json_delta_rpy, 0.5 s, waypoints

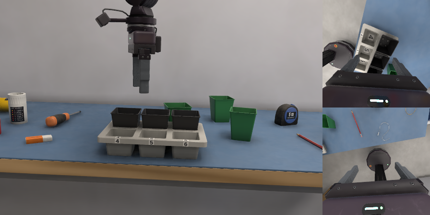R 376 22 342, 0 0 -100, 0 -100 0, 110. L 458 594 153, -1 0 -100, 94 35 -1, 98. Camera -223 453 247, 97 13 -21, 14 -99 3

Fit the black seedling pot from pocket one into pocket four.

{"right": {"position": {"x": -0.1, "y": 0.2, "z": -0.1}}, "left": {"position": {"x": 26.4, "y": 38.6, "z": -32.4}, "rotation": {"roll": 0.1, "pitch": -0.4, "yaw": -15.8}}}
